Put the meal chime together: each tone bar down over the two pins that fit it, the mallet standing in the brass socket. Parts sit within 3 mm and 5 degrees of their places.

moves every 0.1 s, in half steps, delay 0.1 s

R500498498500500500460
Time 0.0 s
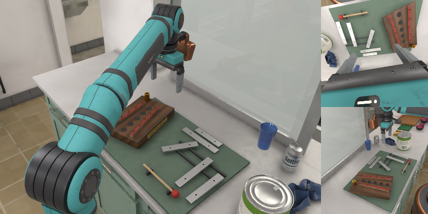C536 R502634467500600499429501570110

R499490496500500500460
R503478491500500500460
R517478471502500500466
R538488439502502500500
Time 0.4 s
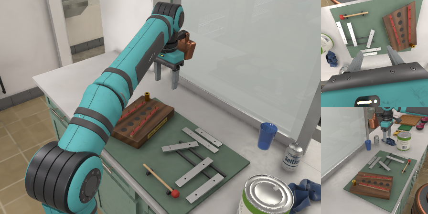C536 R503632466500600499429501570053

R558498411502504498500
R569502395502504498500
R571512395502504498500
R568530399502504498500
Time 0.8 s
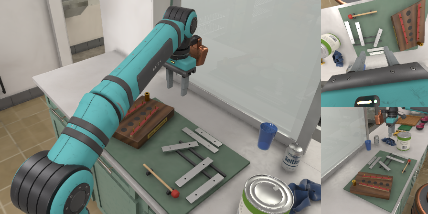C536 R514632450501600500431500572053

R561556408501504496500
R553578420501504496500
R545596431501504496500
R538606439502504498500
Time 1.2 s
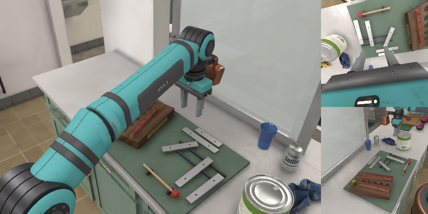C536 R524645435502600502432500574053

R535610445502504498500
R534612448502504498500
R530614452501504496500
R529616455501504496500
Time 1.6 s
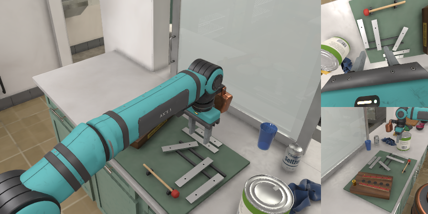C536 R531665426503600503434500575053

R527616457501504496500
R527616459504504497500
R524616461504504497500
R521614466502504498500
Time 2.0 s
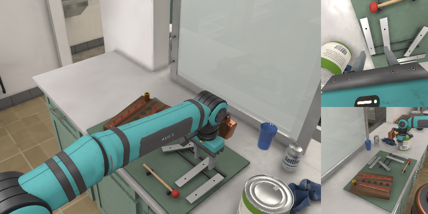C536 R536686419504600504436499577053

R514596475
R508572485500502498500
R503542493502502498500
hold
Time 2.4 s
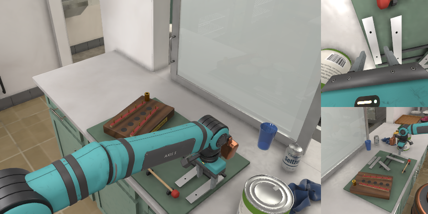C536 R538701415505600504437500578053

hold
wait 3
R498496498
hold
hold
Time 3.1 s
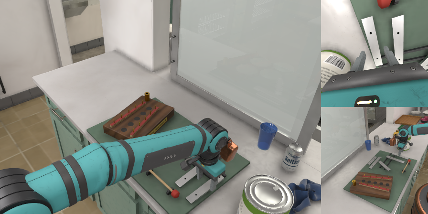C536 R538702415506600505438500578053

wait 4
R498510498
R498522500
R500532500
R500534502
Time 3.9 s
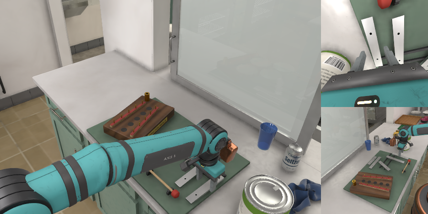C536 R538704415506600505438500578053

R500528500
R500520500
hold
hold
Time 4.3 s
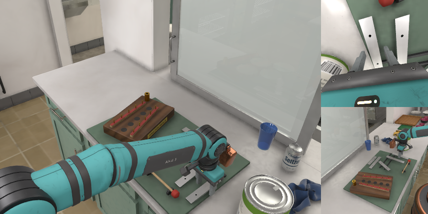C536 R538709416506600505438500578053

R498498498
R498498498500500500460
R498498498500500500460
R498498498500500500460
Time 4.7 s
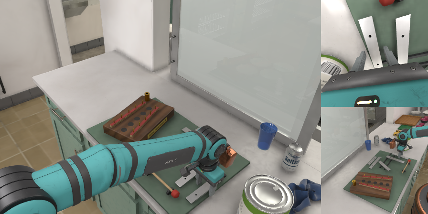C536 R538709416506600505438500578029

R500498500500500500471
hold
hold
R498498498
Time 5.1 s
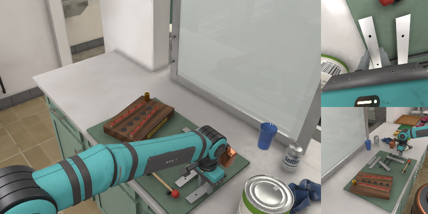C536 R538709416506600505438500578028

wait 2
R498486498
R498468500500502500500
R495436505500510500500
R488412514500522502500
R470402536500532502500
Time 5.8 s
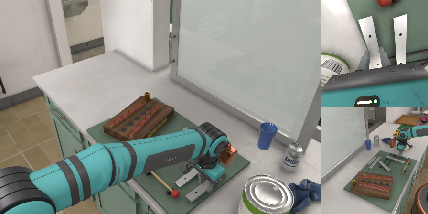C536 R538703416506600505440500580028

R452408561500536502500
R435430584498538502500
R427454598501540504500
R420474605501540504500
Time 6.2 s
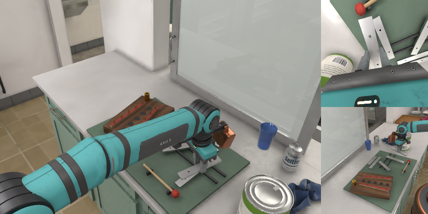C536 R529688427506600503460500592028

R419486605501540506500
R417492608501540504500
R417496608501540504500
R417498608501540504500
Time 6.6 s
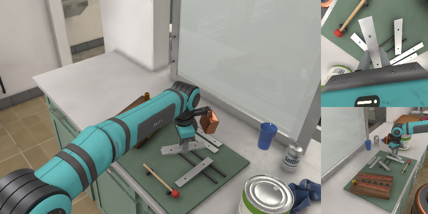C536 R515686446505600501484500599028

R417500608501540506500
R417500608501542506500
R417502608501542504500
R417502608501540504500
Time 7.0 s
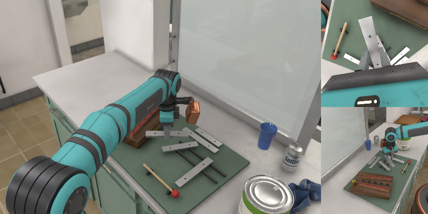C536 R501686465503600500509499600028

R417504608501540504500
R417504608501540504500
R419506607501540504500
R421508607501538504500
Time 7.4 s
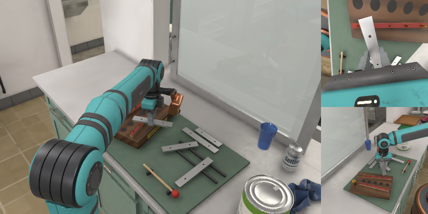C536 R486686485502600499534500594028

R426512600501538504500
R442514577501530504500
R460516551502522502500
R482510523
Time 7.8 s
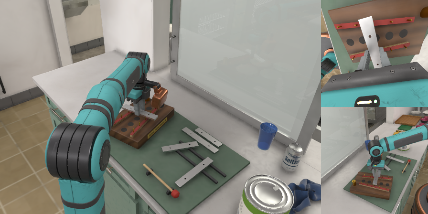C536 R474689501501600499553501585028

hold
hold
R500498498
hold
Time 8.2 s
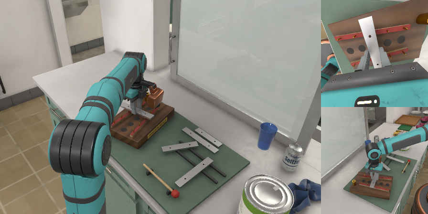C536 R472690503500600500555500583028

hold
hold
R501496496
R503496495
hold
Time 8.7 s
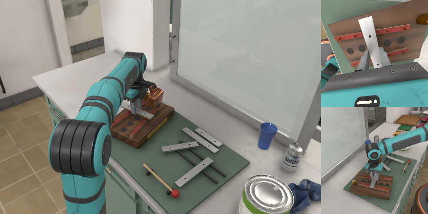C536 R472690503500600500555500583028

hold
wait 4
R500498498
R498500498498500498500
R498504498
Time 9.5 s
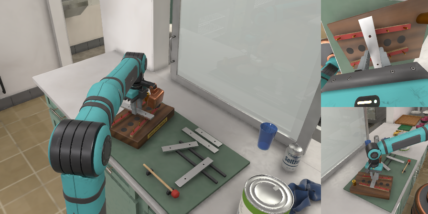C536 R473691503501600500555500583028

R498508498
R500510498
R501510496
R501510496
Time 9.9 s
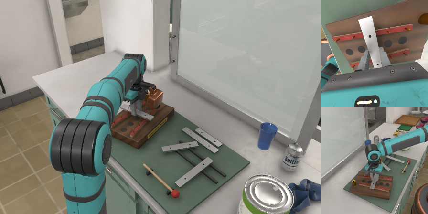C536 R472693503501600499555500583028

R500508498
R500508498
R500510498
R500510498
